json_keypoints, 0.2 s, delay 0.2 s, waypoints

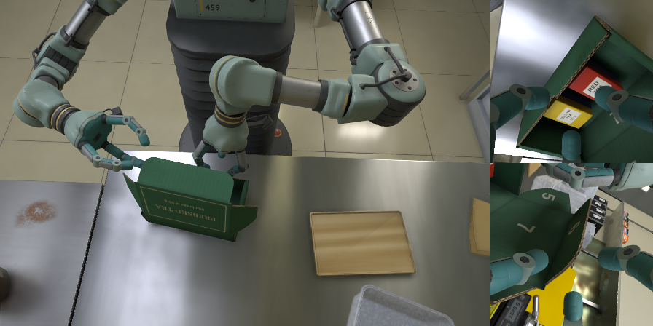R 497 -167 207, 43 90 -8, 9 4 100, 46, tips 0 -31 146, 30 17 146, -23 15 146. L 457 -9 117, 19 -16 -97, 59 81 -2, 45, tips 0 32 147, 26 -15 146, -26 -15 146. Base. Camera 791 48 789, -45 0 -89, -4 100 2
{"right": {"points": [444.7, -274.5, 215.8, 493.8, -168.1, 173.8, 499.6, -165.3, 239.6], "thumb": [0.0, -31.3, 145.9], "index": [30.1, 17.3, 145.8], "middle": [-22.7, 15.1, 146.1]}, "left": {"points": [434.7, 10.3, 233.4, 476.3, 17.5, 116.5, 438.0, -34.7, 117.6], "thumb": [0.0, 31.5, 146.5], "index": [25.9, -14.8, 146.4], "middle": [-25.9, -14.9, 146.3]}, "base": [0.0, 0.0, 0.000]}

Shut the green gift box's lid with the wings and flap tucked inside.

{"right": {"points": [468.7, -300.6, 240.9, 510.6, -203.1, 175.9, 510.6, -183.4, 238.6], "thumb": [0.0, -31.3, 146.4], "index": [27.0, 15.7, 146.5], "middle": [-26.0, 15.9, 146.9]}, "left": {"points": [454.9, 86.6, 241.2, 486.1, 70.2, 122.2, 449.7, 20.3, 136.5], "thumb": [0.0, 31.0, 146.8], "index": [27.1, -15.8, 147.0], "middle": [-27.0, -15.5, 146.9]}, "base": [-0.5, -0.1, 0.000]}
